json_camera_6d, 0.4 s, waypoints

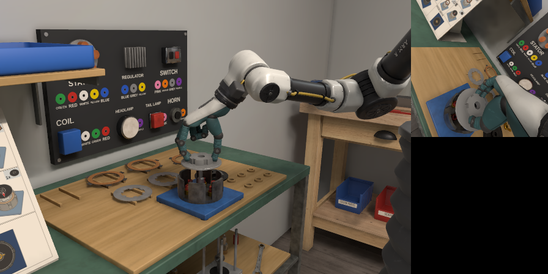R -12 42 868, 0 96 29, -99 -5 14, 47, tips 15 14 125, 24 76 126, 6 76 125, -10 40 59, -19 37 59. Base. Camera 405, 1 -96 -27
{"arm": {"position": [-0.012, 0.042, 0.868], "rotation": [-0.148, 0.281, -0.948, -0.989, -0.046, 0.141], "gripper": 0.047, "thumb": [0.015, 0.014, 0.125], "index": [0.024, 0.076, 0.126], "middle": [0.006, 0.076, 0.125], "ring": [-0.010, 0.040, 0.059], "little": [-0.019, 0.037, 0.059]}, "base": [0.000, 0.000, 0.000]}

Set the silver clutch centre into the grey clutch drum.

{"arm": {"position": [-0.014, 0.060, 0.873], "rotation": [-0.149, 0.280, -0.948, -0.989, -0.060, 0.138], "gripper": 0.032, "thumb": [0.016, 0.026, 0.123], "index": [0.023, 0.070, 0.125], "middle": [0.006, 0.071, 0.124], "ring": [-0.010, 0.040, 0.059], "little": [-0.018, 0.037, 0.059]}, "base": [0.000, 0.000, 0.000]}
